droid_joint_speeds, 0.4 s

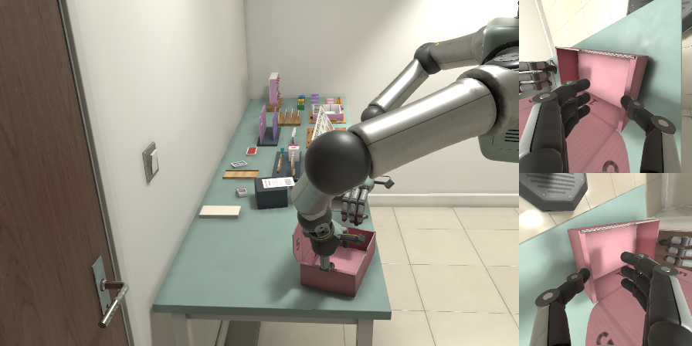R joints 71 51 -110 108 -31 1 48, 426 -104 110, 1 58 -81, 0 81 58, 46, tips 0 -33 145, 23 31 147, 0 31 147, -23 31 146. L joints 78 49 -120 107 -24 6 50, 429 99 112, -1 -61 -80, 0 80 -61, 45, tips 0 32 145, 23 -31 147, 0 -31 147, -23 -31 147. Torso joints 885. Base. Camera 122 1138 814, 40 -82 -40, -91 -42 -5

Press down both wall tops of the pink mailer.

[-0.21, 0.02, 0.01, -0.18, 0.39, 0.35, -0.18, 0.64, 0.000, 0.000, 0.000, 0.000, 0.000, 0.000, 0.000, 0.000, 0.000, 0.000, 0.000, 0.000, -0.23, 0.01, 0.05, -0.17, 0.31, 0.28, -0.15, 0.64, 0.000, 0.000, 0.000, 0.000, 0.000, 0.000, 0.000, 0.000, 0.000, 0.000, 0.000, 0.000, -0.001, 0.000, 0.000, 0.000]
